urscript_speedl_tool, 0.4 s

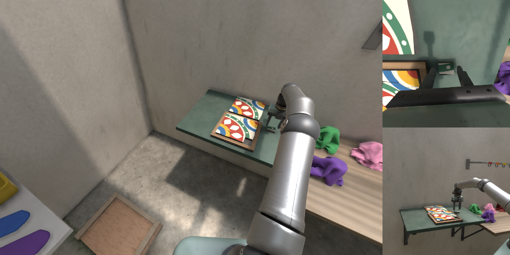R 475 621 660, 0 100 0, 92 0 -40, 53. Camera 664, 0 70 72, 100 0 0

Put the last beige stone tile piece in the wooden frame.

speedl(in_tool([-0.001, 0.000, 0.007, 0.01, 0.00, 0.01]), a=5)
rq_move(132)
